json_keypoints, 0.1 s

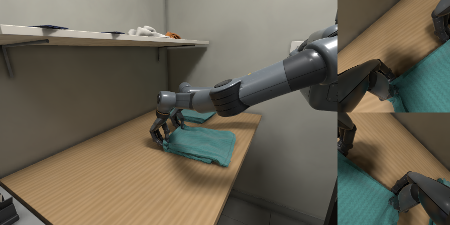R 666 -95 836, -38 0 -92, 92 0 -38, 2, tips 17 39 123, 24 58 125, 6 58 125, -13 52 121. L 666 100 834, -38 0 -92, -92 0 38, 3, tips 16 -37 123, 24 -56 125, 6 -56 124, -13 -51 122. Base. Camera 255 826 1251, 45 -84 -31, -89 -46 -3
{"right": {"points": [711.4, -95.0, 946.5, 655.3, -94.8, 839.8, 675.9, -94.8, 831.3], "thumb": [17.1, 39.3, 122.6], "index": [24.5, 58.0, 124.7], "middle": [5.6, 58.1, 124.6], "ring": [-13.0, 52.2, 121.3]}, "left": {"points": [711.5, 99.8, 945.3, 654.9, 99.7, 838.8, 676.3, 99.8, 829.9], "thumb": [16.4, -36.5, 123.3], "index": [24.3, -56.1, 124.7], "middle": [5.6, -56.4, 124.2], "ring": [-12.9, -51.5, 121.7]}, "base": [0.0, 0.0, 0.000]}

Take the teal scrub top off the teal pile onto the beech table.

{"right": {"points": [711.6, -95.3, 946.2, 656.2, -95.0, 839.2, 675.2, -95.0, 831.4], "thumb": [21.3, 69.7, 106.7], "index": [23.0, 38.5, 116.2], "middle": [5.6, 48.7, 120.1], "ring": [-13.1, 54.2, 121.6]}, "left": {"points": [711.7, 99.8, 945.1, 656.5, 99.7, 838.1, 675.0, 99.7, 830.4], "thumb": [21.4, -70.2, 106.2], "index": [22.8, -37.7, 115.7], "middle": [5.6, -47.7, 119.8], "ring": [-13.0, -53.2, 121.5]}}
